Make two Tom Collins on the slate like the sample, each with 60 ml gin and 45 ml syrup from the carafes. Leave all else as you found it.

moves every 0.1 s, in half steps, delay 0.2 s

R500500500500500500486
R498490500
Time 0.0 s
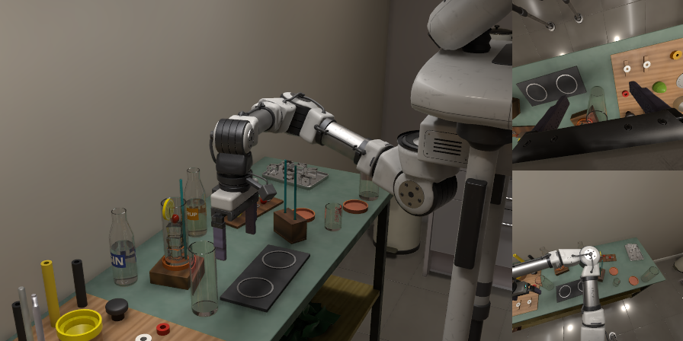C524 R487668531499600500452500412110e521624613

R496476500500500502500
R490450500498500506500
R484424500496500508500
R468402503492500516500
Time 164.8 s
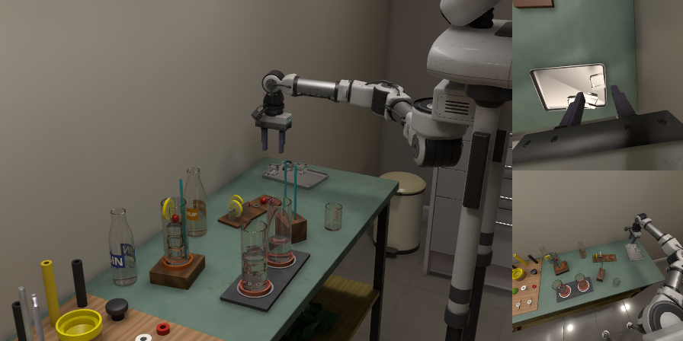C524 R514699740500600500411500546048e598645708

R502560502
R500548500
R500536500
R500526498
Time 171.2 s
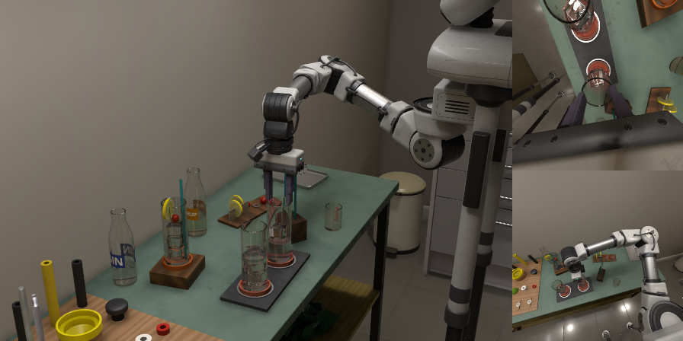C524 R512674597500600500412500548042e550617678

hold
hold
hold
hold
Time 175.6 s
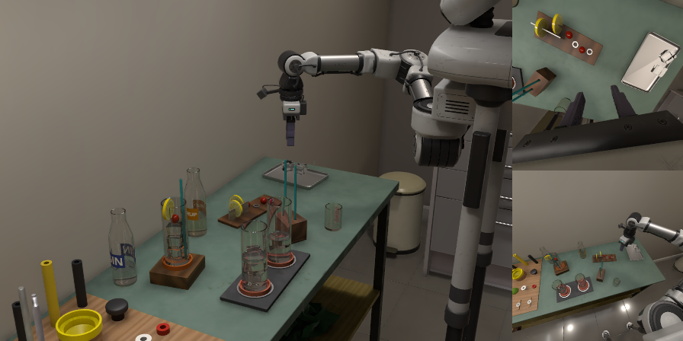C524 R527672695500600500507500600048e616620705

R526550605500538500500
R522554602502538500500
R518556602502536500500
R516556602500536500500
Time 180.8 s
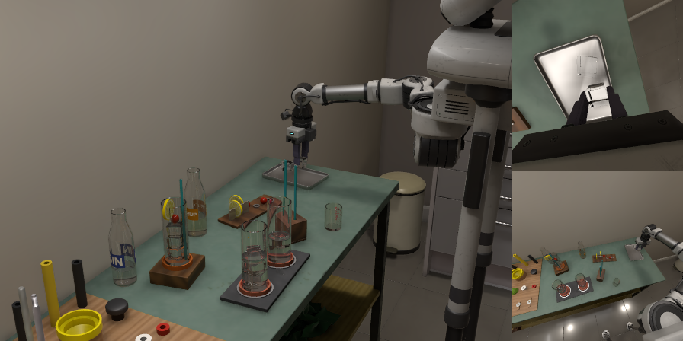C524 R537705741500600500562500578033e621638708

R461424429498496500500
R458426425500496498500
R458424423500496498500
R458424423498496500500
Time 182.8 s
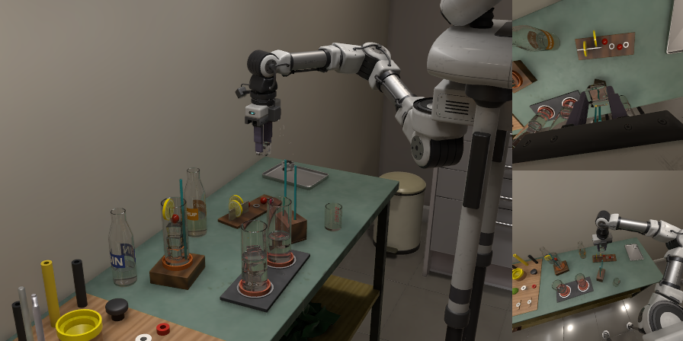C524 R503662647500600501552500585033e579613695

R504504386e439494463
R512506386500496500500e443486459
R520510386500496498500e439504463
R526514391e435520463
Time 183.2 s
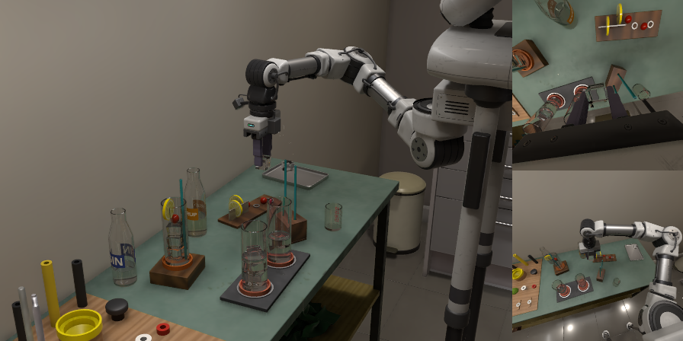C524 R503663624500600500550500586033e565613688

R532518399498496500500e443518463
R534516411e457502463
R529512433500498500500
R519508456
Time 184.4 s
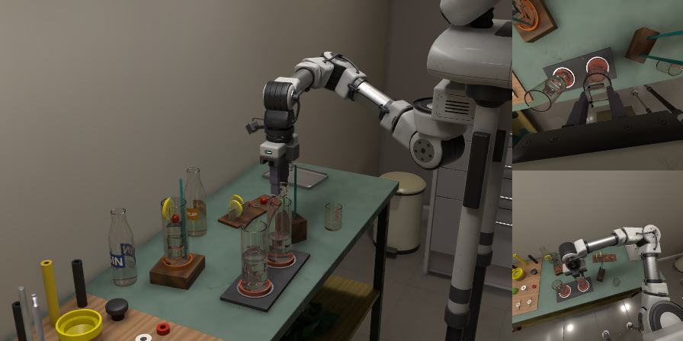C524 R512669597500600500548500588033e551615678

R500524500
R500520500500500500510
R500512500500500500509
hold
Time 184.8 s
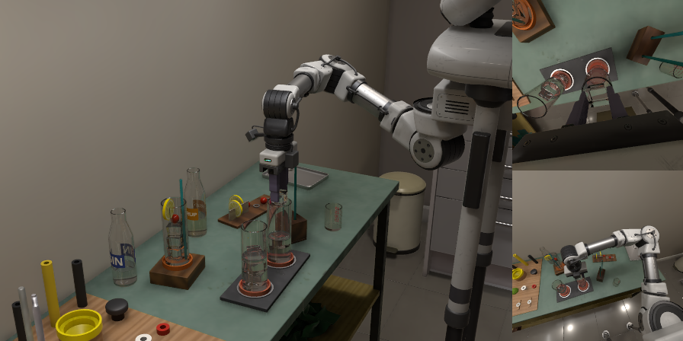C524 R512673597500600500548500588033e551617678

hold
hold
hold
hold
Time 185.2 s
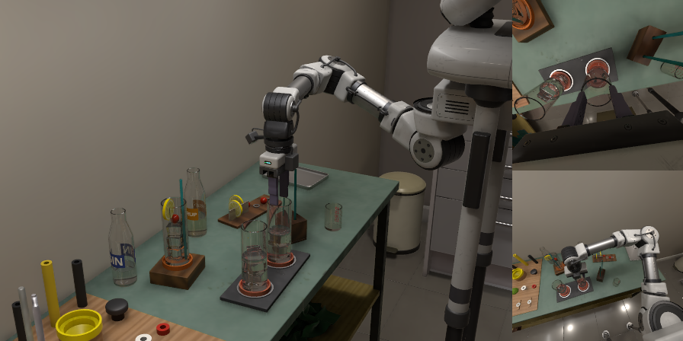C524 R512674597500600500548500588042e551617678

hold
hold
hold
hold
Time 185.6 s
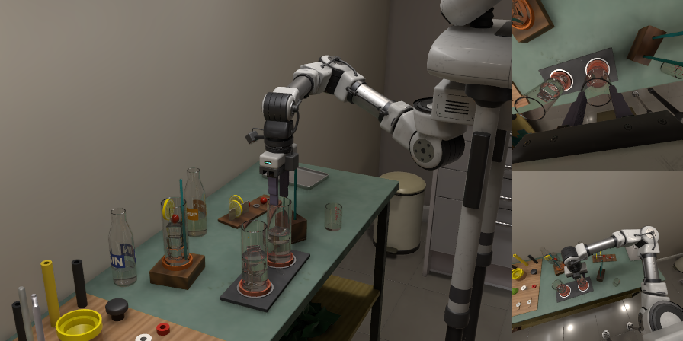C524 R512674597500600500548500588042e551617678

hold
hold
hold
R500488502
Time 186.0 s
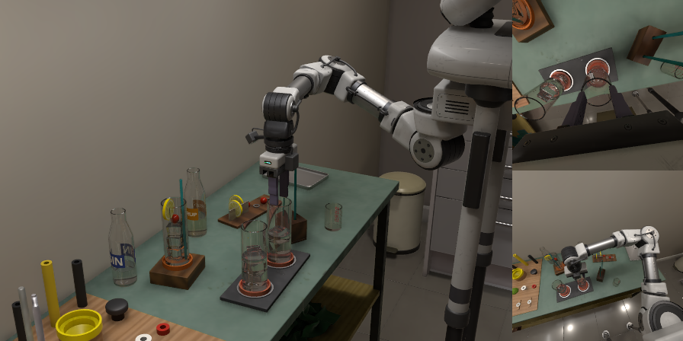C524 R512674597500600500548500588042e551617678

R498476510500500500506
R493474534500502500500
R487480562500506500500
R480490588500508500500
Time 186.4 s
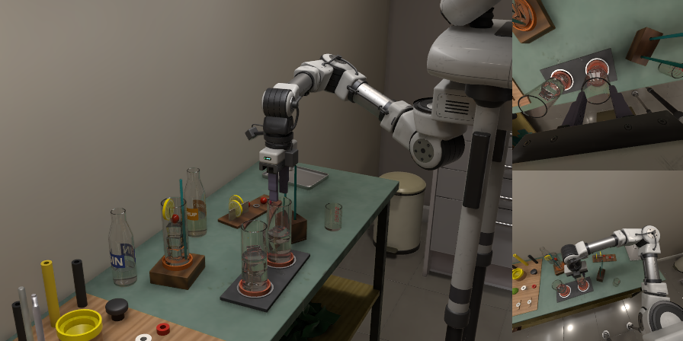C524 R511670600500600500548500588042e553616680

R478496604500510500500
R476500612500510500500e557522551
R476500612500510500500e555522545
R476500612500510500500e551520539
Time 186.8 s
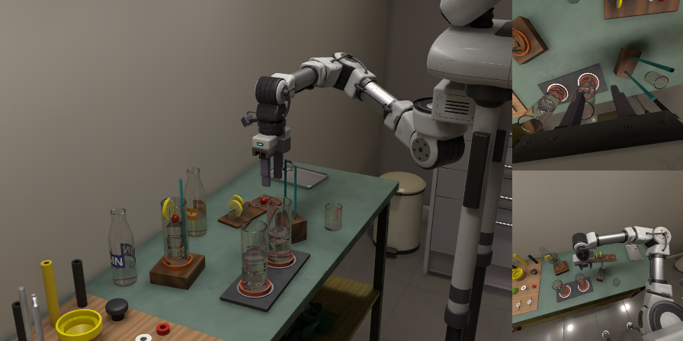C524 R507669620500600500554500584048e563618690

R478500612502510500500
R484500612502510502500
R494500614500510500500
R504500614500510500500
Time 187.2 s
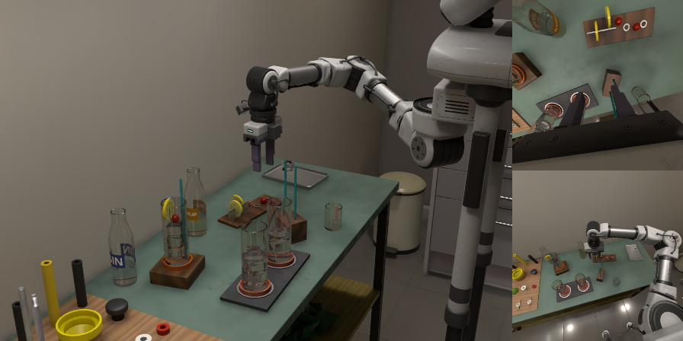C524 R503669643500600500560500580048e574622697

R514500612502512500500
R526500609502512500500
R534500607500510500500
R544502605500510500500
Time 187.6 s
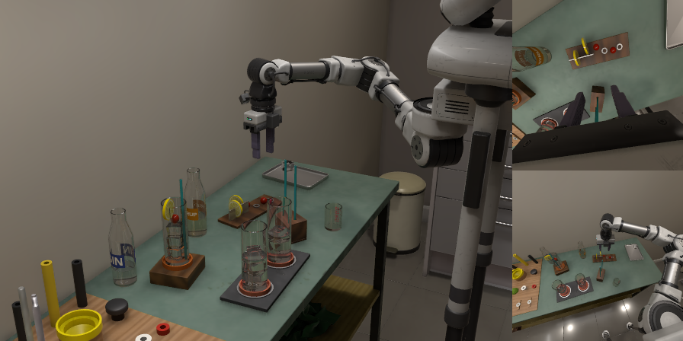C524 R505669666500600500566500575048e586624702

R548504603500510500500e574516518
R548508603502510500500e572522515
R544514603502510500500e562520511
R538522603500510500500
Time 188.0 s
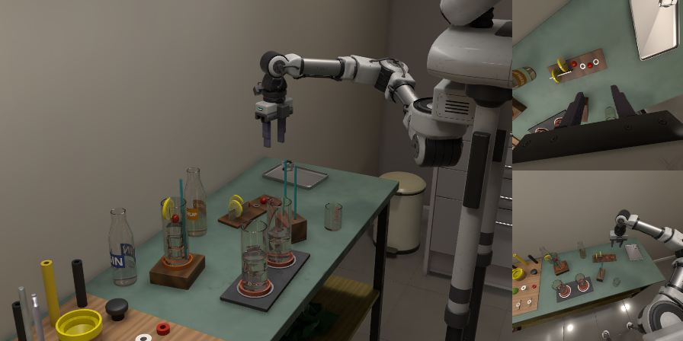C524 R515670687500600500571500570048e601627706

R532528605500512500500
R526538603500512500500
R520542602502510500500
R514550600502510500500
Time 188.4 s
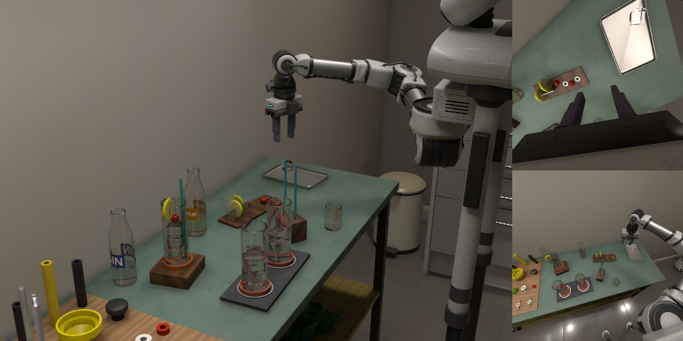C524 R521674706500600499576500565048e609630707

R510552600502510500500
R510554600502510500500
R510554598500510502500
R508552592500510502500
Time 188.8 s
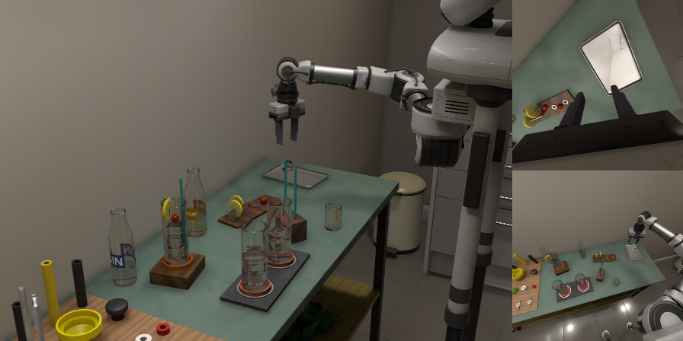C524 R525686729501600500581500559048e612637708

R506548584502508500500
R503534562502506500500
R503522540502504500500
R500510518
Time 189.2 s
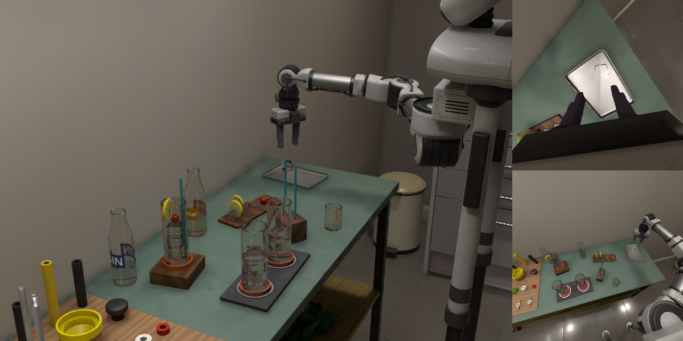C524 R527695746500600499584500554048e608642709

hold
hold
hold
R500512502500502500500
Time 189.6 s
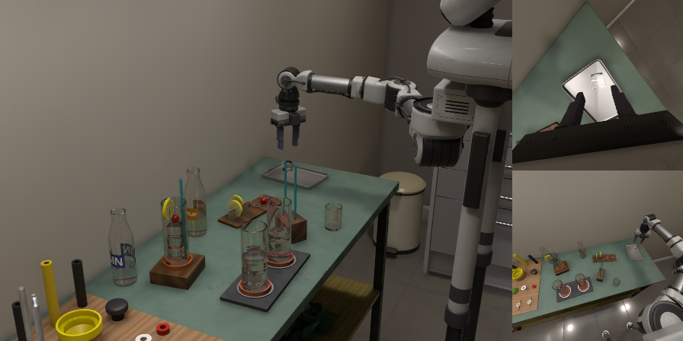C524 R527697748500600500584500554048e607642709

R500528502
R500548502500502500500
R502560500
R502560500500502500500
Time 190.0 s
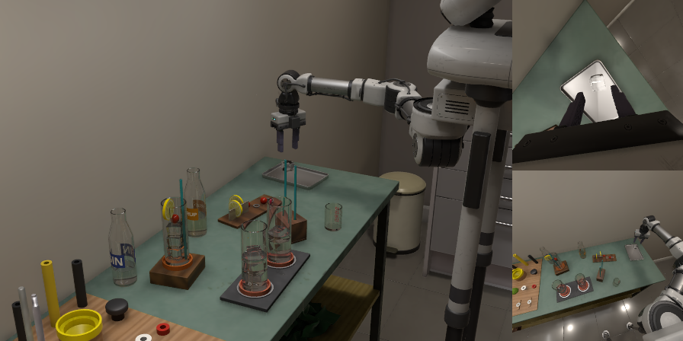C524 R527702748500600500585500553048e607645709

R500550500
R498536500
R500526500
R500514500
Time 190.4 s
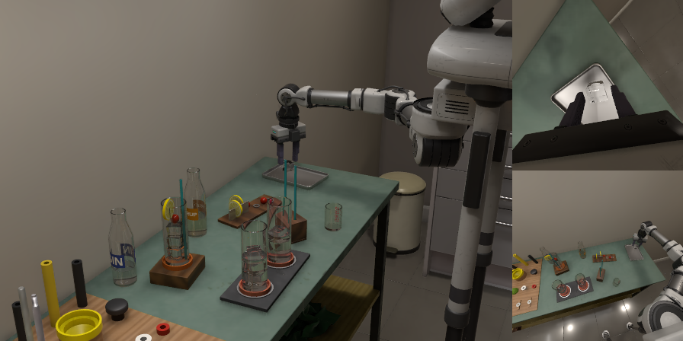C524 R527712748500600500585500552048e607650709

hold
R500500500
R500500500500500500477
hold
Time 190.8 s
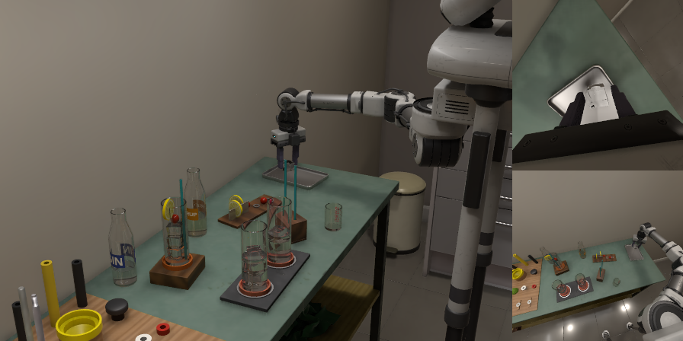C524 R527714748500600500585500552048e607651709

hold
hold
hold
hold
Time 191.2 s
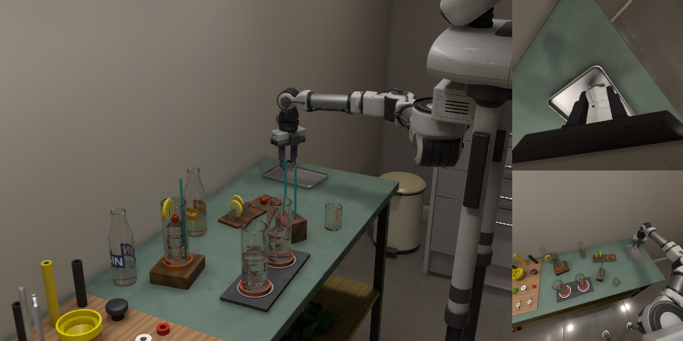C524 R527714748500600500585500552033e607651709

hold
hold
R500484500
R500466500
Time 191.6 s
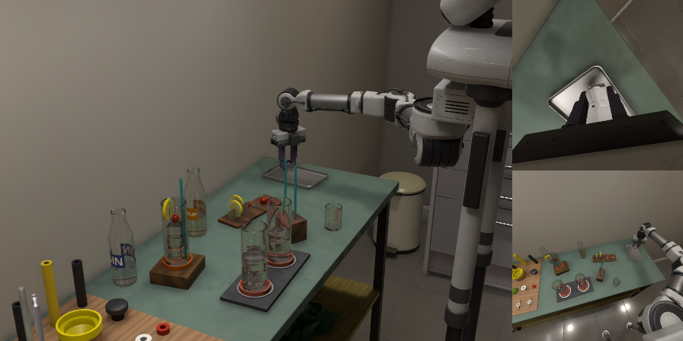C524 R527714748500600500585500552033e607651709

R498444496
R496432488500498500500
R485424466500494500500
R475424441500492500500e498466498
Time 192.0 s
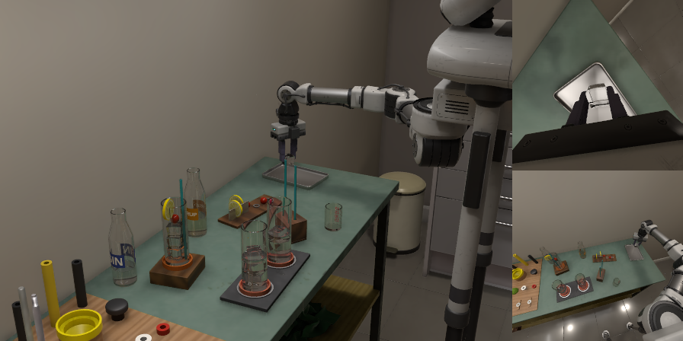C524 R526704748500600500585500553033e608646709

R466424425500490500500e488466498
R464424419498490500500e486464496
R464422417498490500500e476462496
R466422419498490500500e476464494
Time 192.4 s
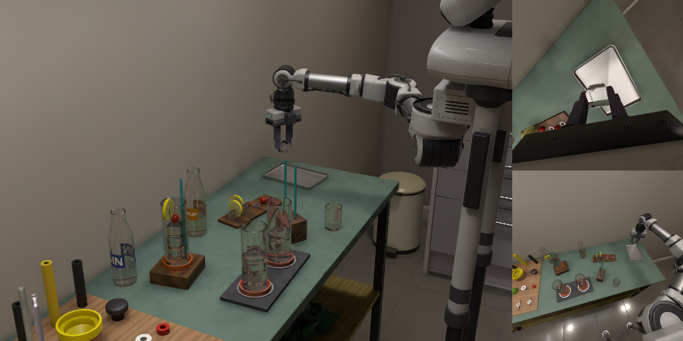C524 R520689734500600500582500558033e606638708

R466422417500490498500
R464426415500490498500
R464434409500490500500
R468444405498488500500
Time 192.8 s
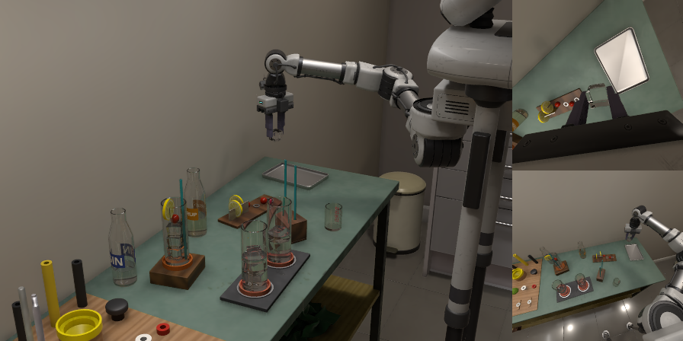C524 R513673717500600500577499563033e601630707

R468456397498488500500
R470466391498490500500
R474480387500490500500
R478490386500490500500
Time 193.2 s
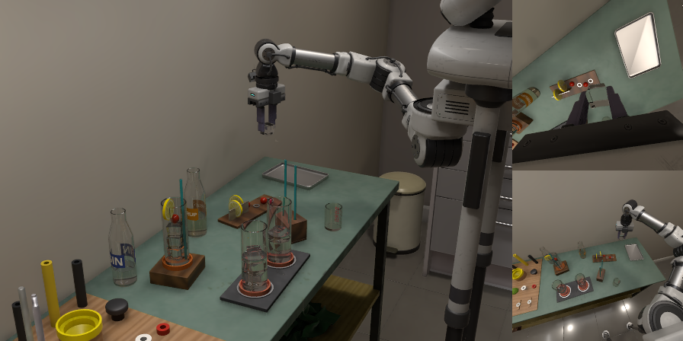C524 R507664699500600500573500569033e595625705

R480498384500490500500e456496487
R482500384500490500500
R486500384498490500500
R488500384498490500500
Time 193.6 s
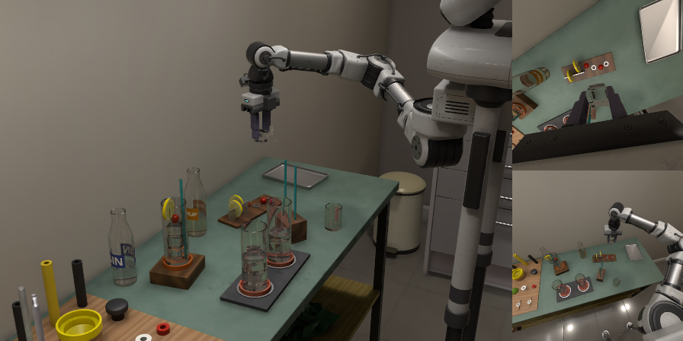C524 R502662673500600501567500574033e585622701

R492500384498490500500
R494500382500490500500
R500500382500490500500
R504502382500488500500
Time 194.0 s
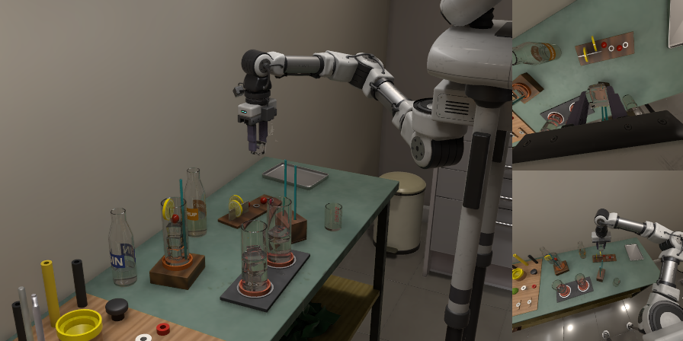C524 R500662649500600500562500579033e575619696

R512506384498488498500e445494467
R518508384498490498500e445496465
R526510387498490500500e449496463
R532512389500490500500
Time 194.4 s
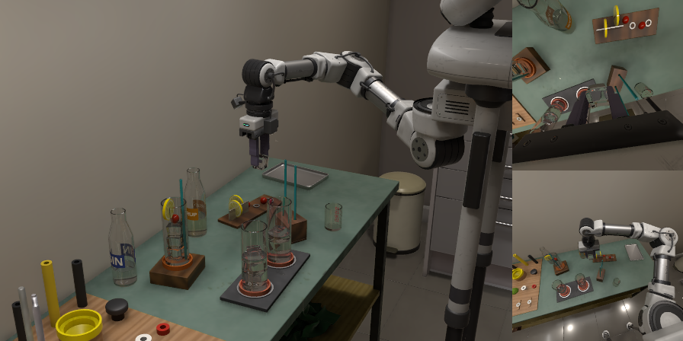C524 R502663625500600500555500583033e563617689

R538514397500490500500
R538516409500492500500
R531514433498494500500
R521508456498496500500
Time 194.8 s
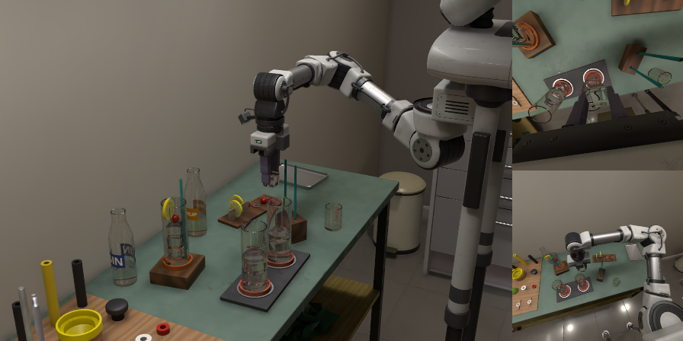C524 R509666603500600501550499587033e554615680

R510502478
hold
R500500500
hold
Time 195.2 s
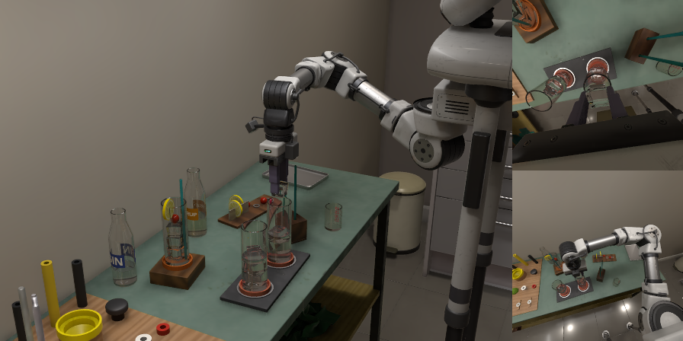C524 R512667597500600500548500588033e552614678

R500502500
R500508500
R500516500
R500524500
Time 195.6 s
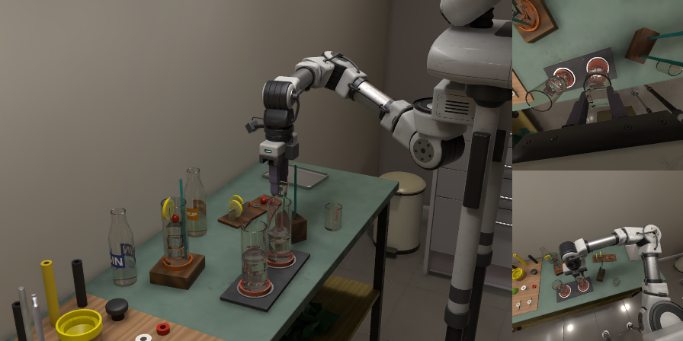C524 R512668597500600500548500588033e552614678

R500528500
R500526500
R500520500500500500510
R500512500500500500509
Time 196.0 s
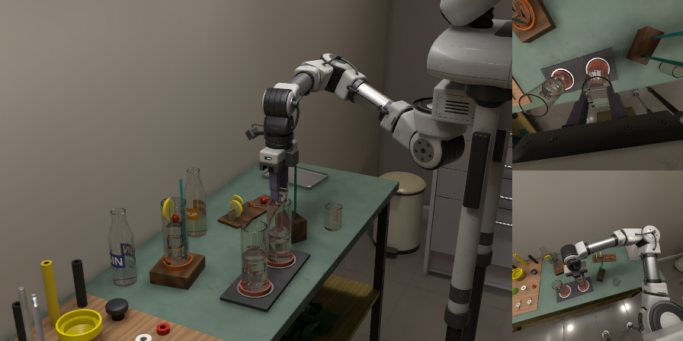C524 R512673597500600500548500588033e551616678

hold
hold
hold
hold
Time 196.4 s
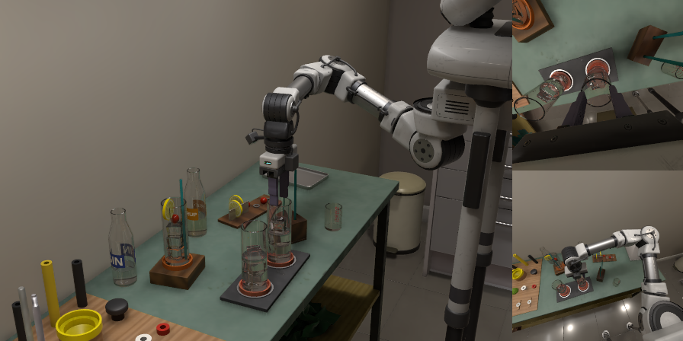C524 R512674597500600500548500588042e551617679

hold
hold
hold
hold
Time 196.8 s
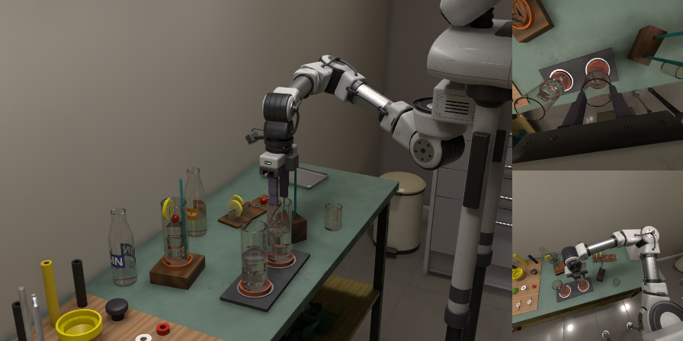C524 R512674597500600500548500588042e551617679

hold
hold
R498488502500498500500
R494476508500496500494
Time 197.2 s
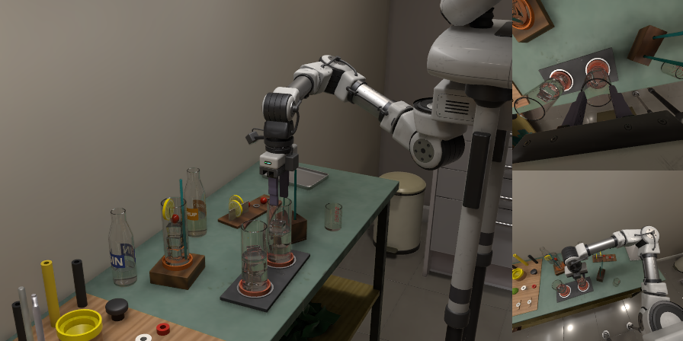C524 R512674597500600500548500588042e551617679

R483472534500486500500
R471480561500476500500
R460490585500468500500
R454498597500462502500
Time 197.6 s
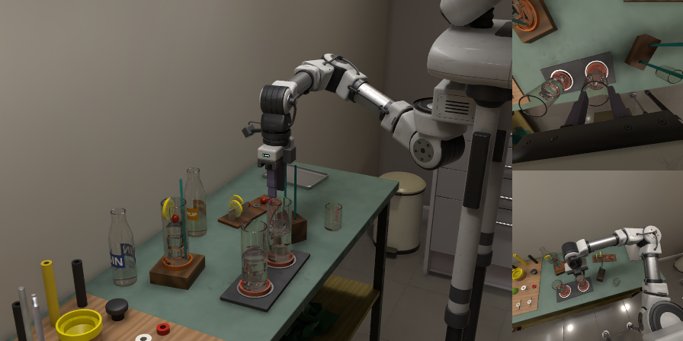C524 R509670604500600500539500592036e554617681

R452500603500460502500e529538539
R452500603500458502500
R454500603502458500500
R458500605502458500500
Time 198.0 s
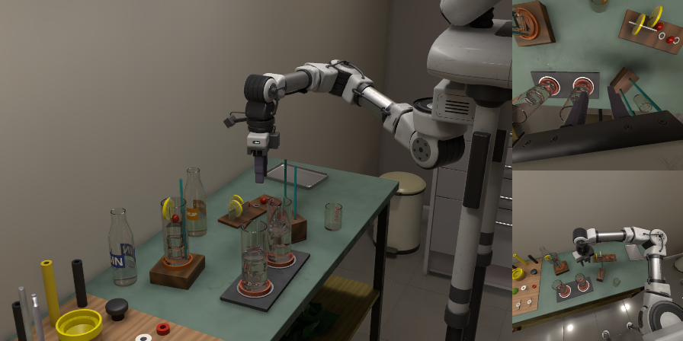C524 R499669624500600499513501599036e560624689

R464500607500460502500
R474502607500460502500e540494523
R490504608502458502500e549488525
R508510604502458502500e553502529
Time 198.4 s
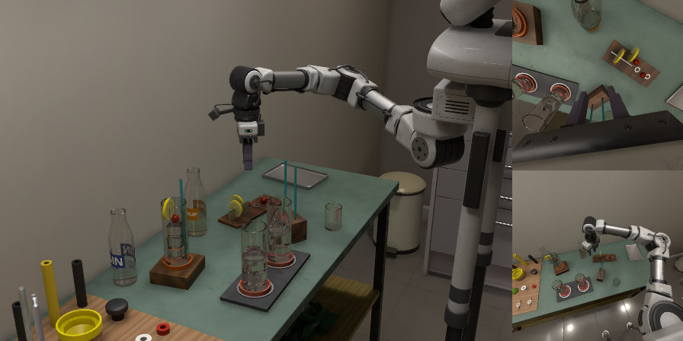C524 R492669646500600499484501599036e566627694

R522534592500458502500
R528560579500458500500
R533578569502458500500
R535584563502460500500
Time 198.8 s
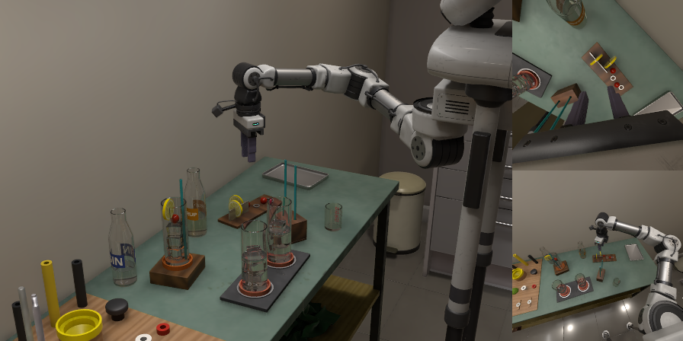C524 R495676665500600500456500590036e577631701

R535584559500462502500
R531578553500466502500
R523558540500474500500
R515536526500482500500
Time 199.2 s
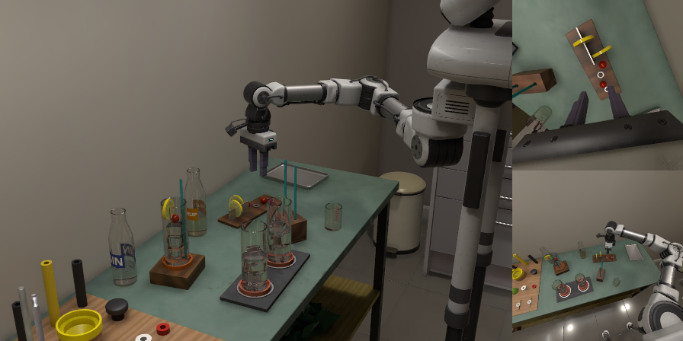C524 R502693677500600500434500575036e588641706

R508518512
hold
R500500500500500500500
hold
